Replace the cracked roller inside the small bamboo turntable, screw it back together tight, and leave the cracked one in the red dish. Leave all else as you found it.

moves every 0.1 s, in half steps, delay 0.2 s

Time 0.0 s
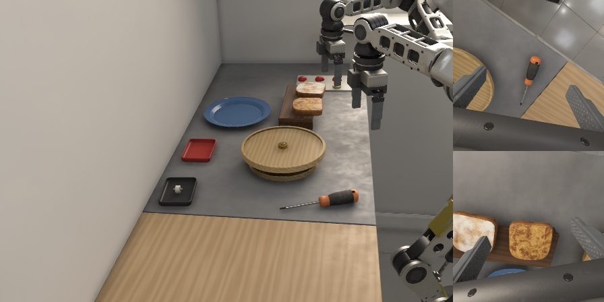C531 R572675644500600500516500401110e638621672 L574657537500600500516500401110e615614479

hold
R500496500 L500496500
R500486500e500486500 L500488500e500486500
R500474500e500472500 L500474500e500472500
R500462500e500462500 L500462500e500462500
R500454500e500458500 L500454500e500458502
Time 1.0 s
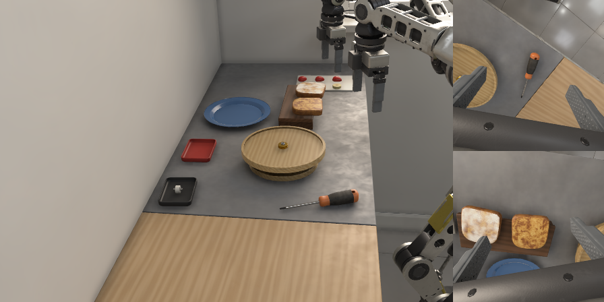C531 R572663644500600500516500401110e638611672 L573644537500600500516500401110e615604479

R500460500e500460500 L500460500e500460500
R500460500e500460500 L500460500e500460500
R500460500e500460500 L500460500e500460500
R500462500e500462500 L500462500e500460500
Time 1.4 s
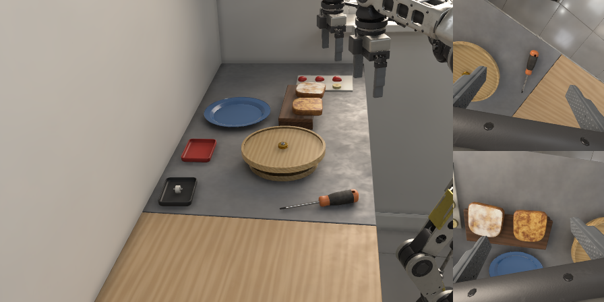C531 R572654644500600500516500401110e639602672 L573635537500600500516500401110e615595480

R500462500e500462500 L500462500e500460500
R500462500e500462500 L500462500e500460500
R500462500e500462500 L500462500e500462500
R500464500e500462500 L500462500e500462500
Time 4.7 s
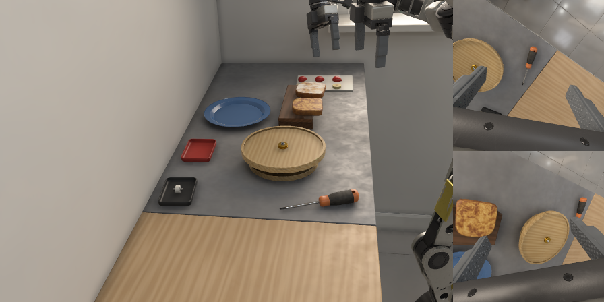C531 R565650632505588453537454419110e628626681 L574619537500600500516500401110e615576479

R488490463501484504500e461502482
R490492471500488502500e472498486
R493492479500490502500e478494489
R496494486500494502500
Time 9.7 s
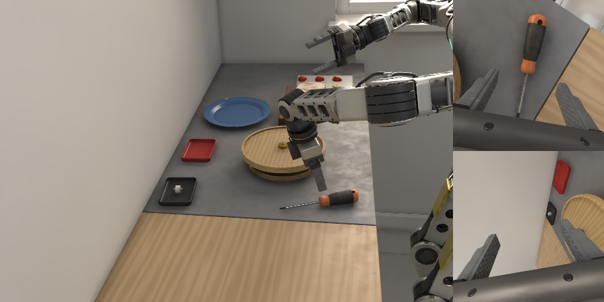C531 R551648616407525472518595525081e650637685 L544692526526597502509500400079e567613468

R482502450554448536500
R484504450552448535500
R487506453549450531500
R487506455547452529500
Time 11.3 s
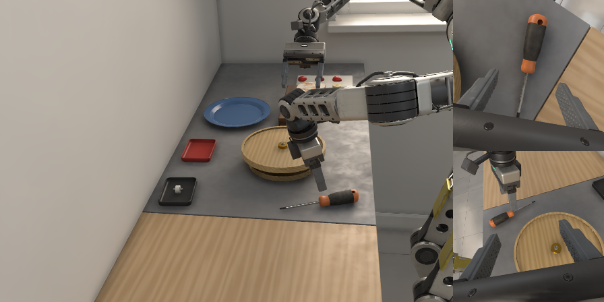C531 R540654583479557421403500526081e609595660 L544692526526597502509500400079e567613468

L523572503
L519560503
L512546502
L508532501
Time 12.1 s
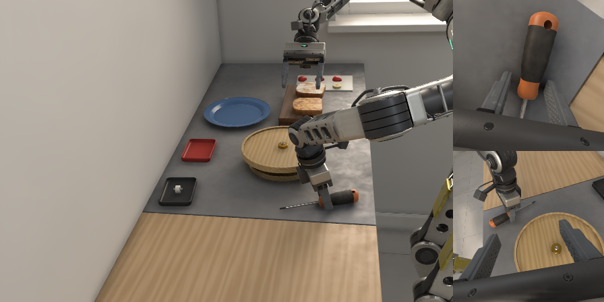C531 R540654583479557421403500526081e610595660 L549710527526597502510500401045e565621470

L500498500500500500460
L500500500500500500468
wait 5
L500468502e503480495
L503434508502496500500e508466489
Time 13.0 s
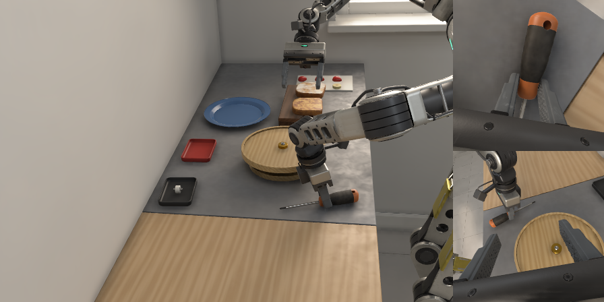C531 R540654583479557421403500526081e610595660 L549710527526597502510500401026e565621470

L499418520508476499500e515464479
L493418535516456496500
L484426551521442493500
L475438564523436488500
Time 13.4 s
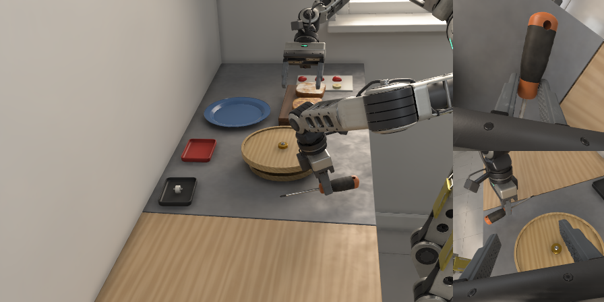C531 R540654583479557421403500526081e610595660 L549699529525597507518502402026e567616467

L471448573524434484500
L467452576527436480500
L465456576528438473500e492506511
L465456576528440469500e489502518
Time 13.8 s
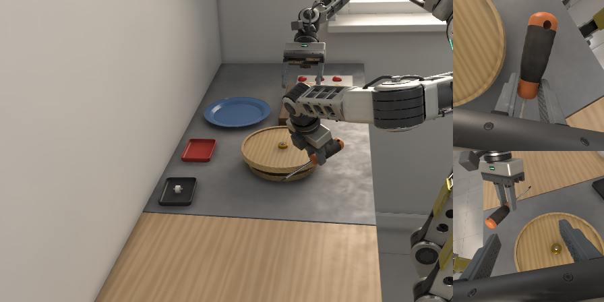C531 R540654583479557421403500526081e610595660 L545685542524591534561513422026e569614465

R500502500 L467450574527442466500
L471448565525448464500
L484466539517470477500
L494488513507490493500
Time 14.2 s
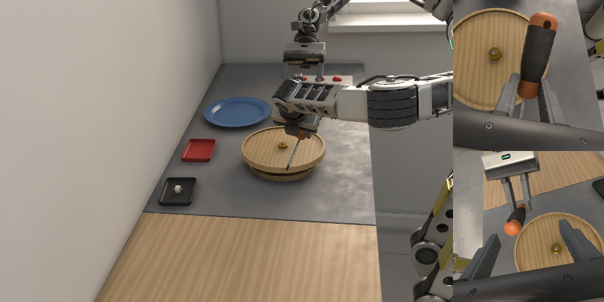C531 R540654583479557421403500526081e610595660 L537674559521576562592507461026e567615468

hold
hold
hold
hold
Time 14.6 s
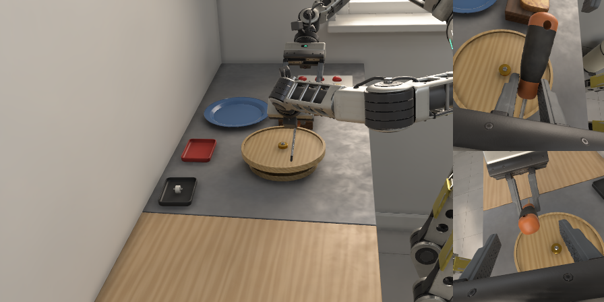C531 R540654583479557421403500526081e610595660 L535670564519569570597500474026e566616469

R491522467500500500475
R482544438
R484548434
R486536448498500500500
R492526463
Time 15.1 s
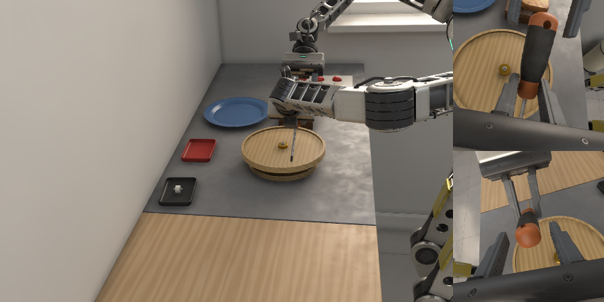C531 R538660574479557421403500526056e605598656 L535670564519569570597500474026e566616469

R494516477
R498508488
hold
R500500500
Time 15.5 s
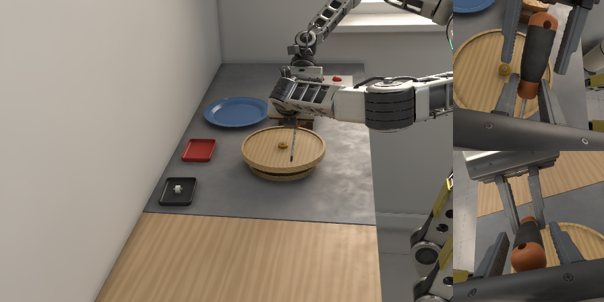C531 R536665567479556420403501526056e599603651 L535670564519569570597500474026e566616469

R500500500500500500460
R500500500500500500460
R500500500500500500460
R500500500500500500490
R500500500500500500490
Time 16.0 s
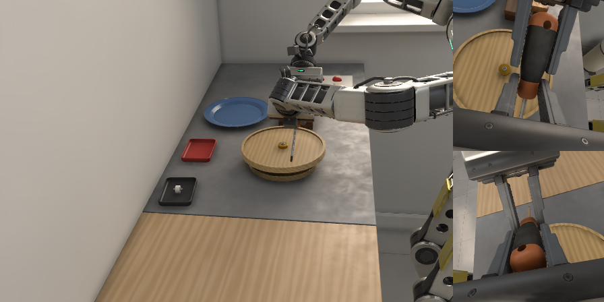C531 R536665567479556420403501526033e599603651 L535670564519569570597500474026e566616469

R500500500500500500490
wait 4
L500500500500500500529
hold
hold
hold
L497482482500500500514
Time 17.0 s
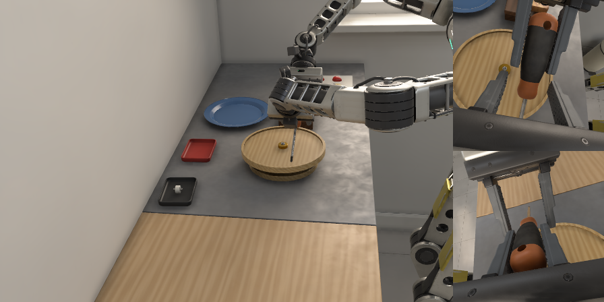C531 R536666567479556420403501526033e599603651 L535670564519569570597500474055e566616469

L488450449
R501494506506508487500 L485444444
R500486516519522465500 L494472471
R498478525527534451500e506410436 L499494494
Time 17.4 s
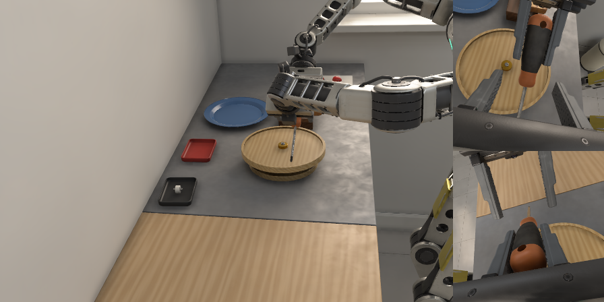C531 R536666567479557421404502527033e599603651 L533663557519569570597500474069e568615465

R494476527531542451500e508422434
R491476524533546452500e506440434 L492516499510498498500
R489474522534548456500e502458435 L480544499532492495500
R485474521532552461500e500472435 L472570504545486493500
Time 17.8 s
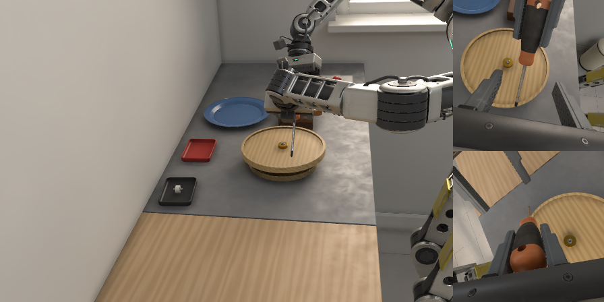C531 R535661572484578439419525553033e600587639 L533661555519568571597500474069e570614463

R483474519533554465500e495486438 L477584520549486492500
R481476519536554468500e487500439 L486588539551486492500
R479478519536556472500e481514440 L491588550551488490500
R478486517537558478500e477530441 L494568539539490492500
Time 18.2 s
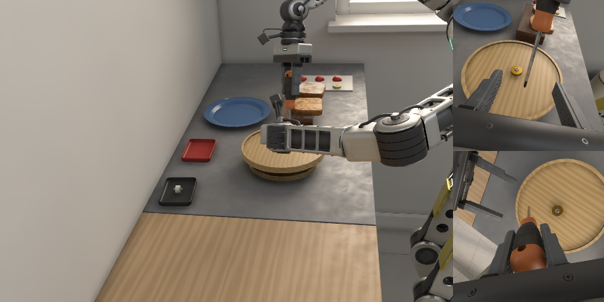C531 R532655577491594467455526585033e600581625 L528677558515540590599501483069e571630462

R480500515538560482500e473544441 L499532518
R488508512530546487500e477542455 L501506504504498499500
R495504505516522496500e488522477
hold
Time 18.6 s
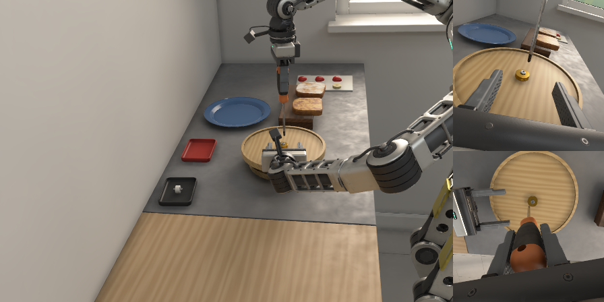C531 R528653580499600496498504600033e594587612 L527688565511518598599500489069e571649468

hold
R500500500
R500502500498524500500e497504507
R500502500498566500500e493510517
R502502500500594500500e489518524
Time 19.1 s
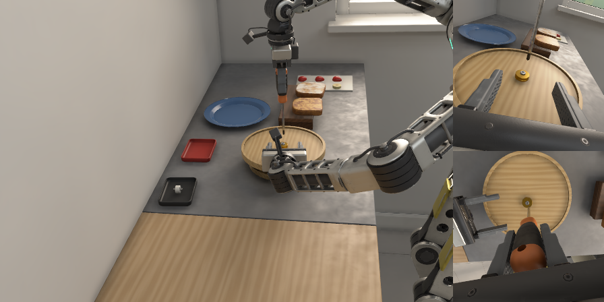C531 R527654581500600500504500600033e593590609 L527688565511518598599500489069e571649468

R500502500500602500500e489522524
R500502498500604498500e492520515
R500500500500604500500e491512509
R500502500500604500500
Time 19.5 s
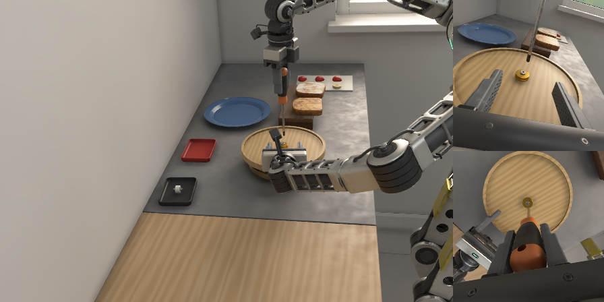C531 R527654581500600500561500579033e591593614 L527688565511518598599499489069e571649468

R502502498500604500500
R500500498500606500500e500500498
R500502498500606500500
R500504500500604498500
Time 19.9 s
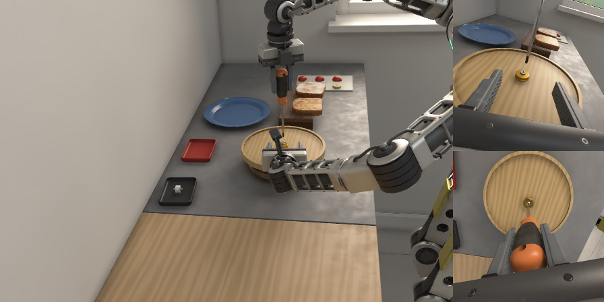C531 R527655581500600500599500513033e591594614 L527688565511518598599499489069e571649468

R500502498500604498500
R500500498500580500500
R500500500500538500500
R500500500500510500500
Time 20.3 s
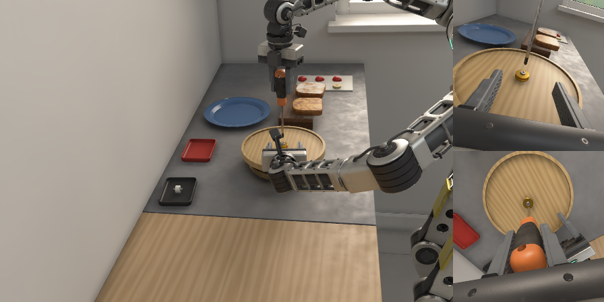C531 R527655580501600499578499438033e591594613 L527688565511518598599499489069e571649468

R500500500
hold
R502506502
R503520506
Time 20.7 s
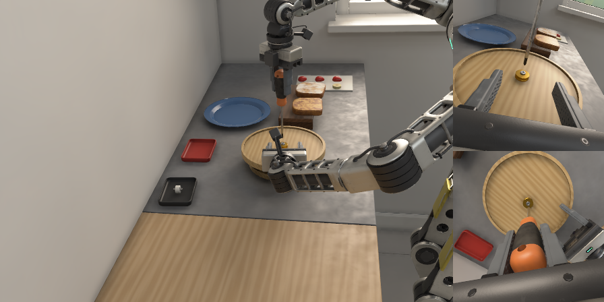C531 R527655580500600500566499425033e591593613 L527688565511518598599499489069e571649468

R503526506
R500524502
R500518500500474500500
R498514500500428500500
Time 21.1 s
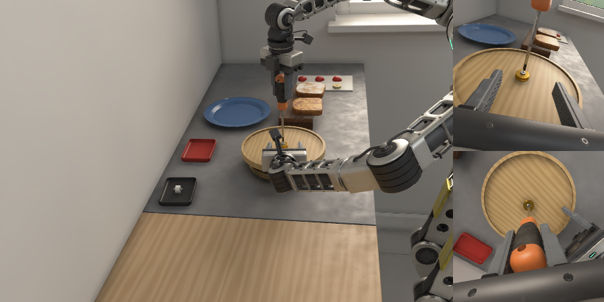C531 R528660581500600499567499425033e591594614 L527688565511518598599499489069e571649468

R498514500500394500500
R498516500500384500500
R498514500500382500500
R498514500500382500500
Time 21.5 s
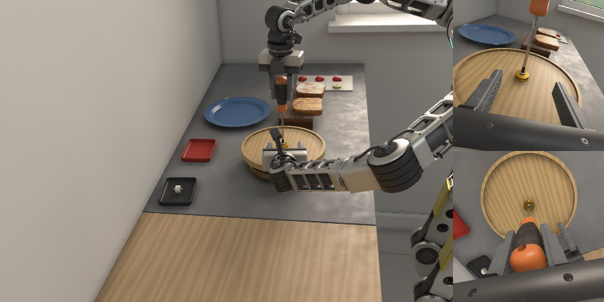C531 R527661581500600500596500473033e590596615 L527688565511518598599500489069e571649468

R496514501500382498500 L498500500
R496514499500382498500
R498514498500382500500
R500514498500382500500
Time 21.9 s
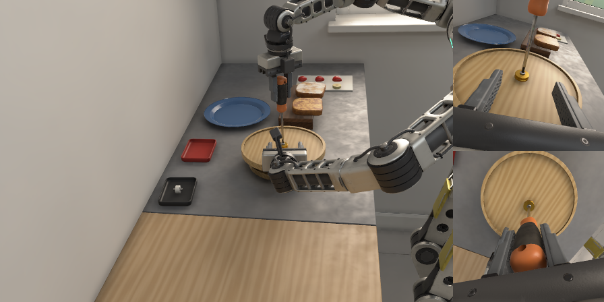C531 R526661581500600499582500557033e589600617 L527688565511518598599500489069e571649468

R500514498500382500500
R500514498500382500500
R500514498500382500500
R500514498502384500500e498508498
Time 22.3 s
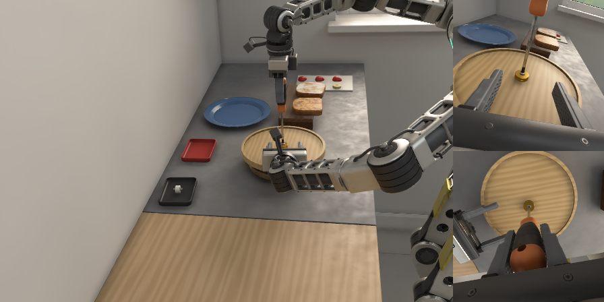C531 R526660580500600499508501600033e588602618 L527688565511518598599500489069e571649468

R500514498502384500500
R502514500500382500500
R502514502500382500500
R502514502500382500500
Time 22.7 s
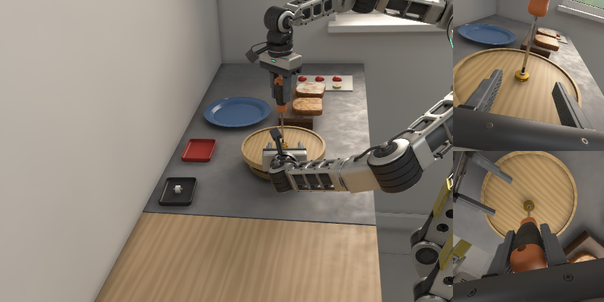C531 R527660580500600500429500570033e588604618 L527688565511518598599500489069e571649468

R502514500502382500500
R500512500502382500500
R500512502500382500500
R501510504500382500500
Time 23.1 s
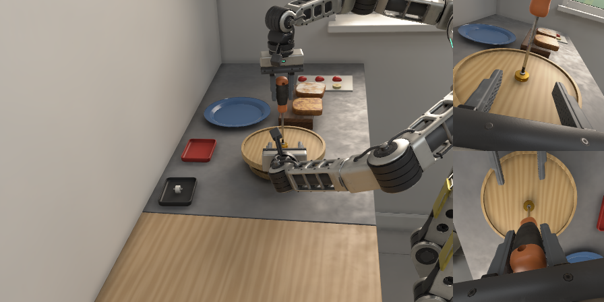C531 R527660580500600500401500489033e587605620 L527688565511518598599500489069e571649468

R501510504500382500500
R501508504500384500500
R500508502500384500500
R500506502500382500500e500502502
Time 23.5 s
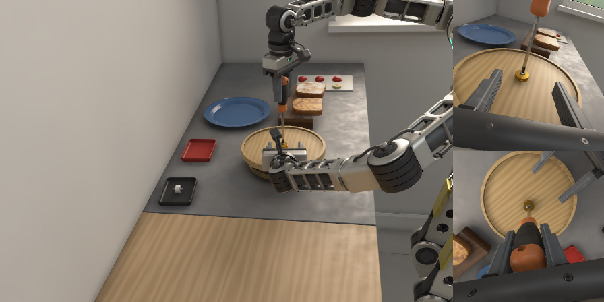C531 R528660580500600499445499416033e587607621 L527688565511518598599500489069e571649468

R500506502500408500500
R500506500500456500500
R500506500500488500500
hold
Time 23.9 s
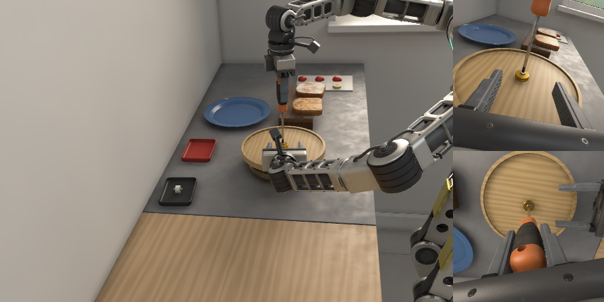C531 R528660581500600499514499401033e587608622 L527688565511518598599500489069e571649468

hold
R500496500
R500488500500508500500
R500488498500548500500
R499494496500592500500
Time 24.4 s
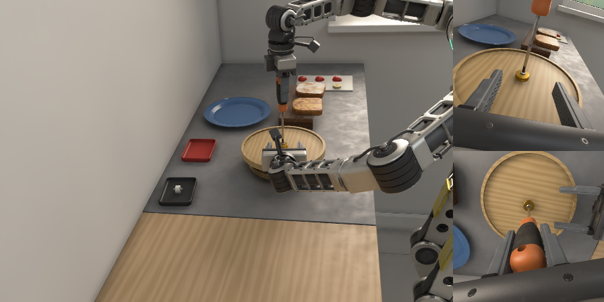C531 R528660581500600499515499401033e587608622 L527688565511518598599499489069e571649468

R500498498502612500500
R498498498500616500500
R498500498500618500500
R498500498500618500500
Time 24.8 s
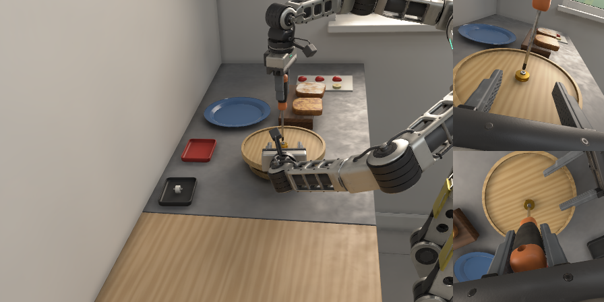C531 R528659580500600500450500414033e587606621 L527688565511518598599499489069e571649468

R498500498500616500500
R498500498500616500500
R498500500500618500500e503486493
R498500500500618500500
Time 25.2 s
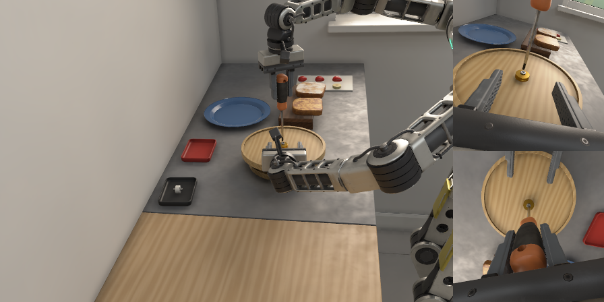C531 R527659580500600500401500485033e587605620 L527688565511518598599500489069e571649468

R498498500500616500500
R498500502500616500500
R496500503500618500500
R499500504500618500500
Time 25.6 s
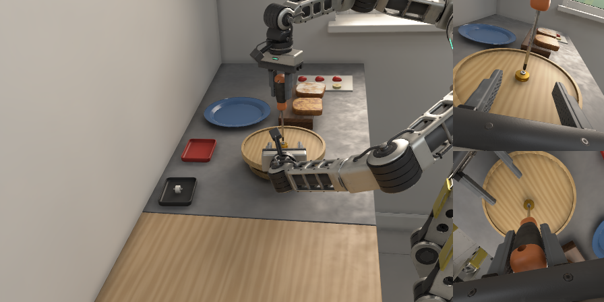C531 R527659580500600500426500567033e588603618 L527688565511518598599500489069e571649468

R500498502500616500500
R501498504502616500500
R500500502502618500500
R500500502500618500500
